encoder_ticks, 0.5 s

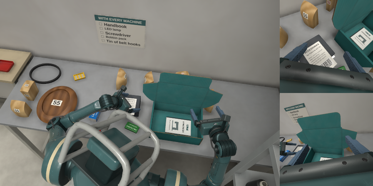R joints 25 31 24 137 -118 90 1, 445 -279 1144, 87 41 -27, 43 -90 1, 110. L joints 41 37 -43 120 -137 74 19, 505 92 949, 60 -42 -68, -61 -79 -5, 110. Torso joints 368. Base. Camera -124 -139 1964, 56 17 -81, 30 -95 2
2335,2395,2320,3610,704,3074,2055,110,2519,2472,1564,3417,487,2886,2265,110,368,0,0,2048

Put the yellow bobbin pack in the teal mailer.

2335,2395,2320,3610,704,3074,2055,110,2435,2613,1673,3397,467,2821,2321,110,368,0,0,2048
